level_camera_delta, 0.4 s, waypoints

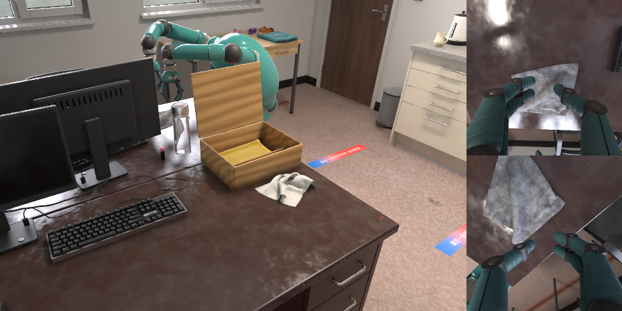R -425 663 1848, 4 100 -7, -99 5 16, 28, tips 0 -23 146, 12 22 146, -12 22 147. L -301 664 1686, 0 100 -1, -83 -1 -56, 29, tips 0 24 146, 12 -22 147, -12 -23 147. Base. Camera 810, 0 51 86, 100 -1 0

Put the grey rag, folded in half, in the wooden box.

R502500502499465502502t500499500i500500500m500501500 L498502500500497500499t500499500i500499500m500501500 B500500500
